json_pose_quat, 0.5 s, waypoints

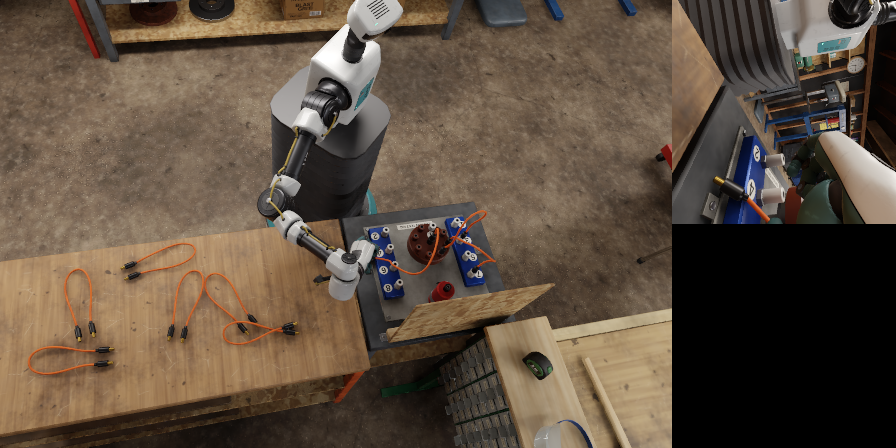R 408 -409 944, 39 53 -76, -56 79 26, 29, tips 16 15 110, 17 73 108, 6 44 74, -10 40 66, -22 39 59. Base. Camera 547 -1067 2387, -18 42 -89, 82 56 10
{"arm": {"position": [0.408, -0.409, 0.944], "rotation": [0.273, -0.244, 0.904, 0.219], "gripper": 0.029, "thumb": [0.016, 0.015, 0.110], "index": [0.017, 0.073, 0.108], "middle": [0.006, 0.044, 0.074], "ring": [-0.010, 0.040, 0.066], "little": [-0.022, 0.039, 0.059]}, "base": [0.000, 0.000, 0.000]}

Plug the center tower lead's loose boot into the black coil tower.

{"arm": {"position": [0.394, -0.420, 0.929], "rotation": [0.233, -0.247, 0.915, 0.218], "gripper": 0.018, "thumb": [0.016, 0.023, 0.106], "index": [0.017, 0.068, 0.108], "middle": [0.006, 0.044, 0.075], "ring": [-0.010, 0.040, 0.067], "little": [-0.021, 0.039, 0.059]}}
